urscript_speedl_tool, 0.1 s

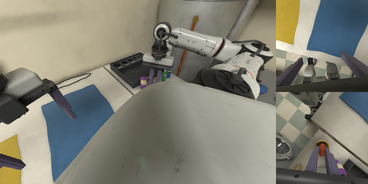R 82 380 411, -5 99 -13, -93 0 36, 20. L -235 276 113, 0 100 0, 46 0 89, 128. Base. Head -63 45. Camera 477, 0 71 70, 100 0 0

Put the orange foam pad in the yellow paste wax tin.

speedl(in_tool([-0.005, 0.005, 0.029, 0.00, 0.00, 0.00]), a=5) # right
rq_move(255) # right
speedl(in_tool([0.000, 0.000, 0.000, 0.00, 0.00, 0.00]), a=5) # left
rq_move(0) # left
set_base([0.000, 0.000, 0.00])
set_head([0.00, 0.00])
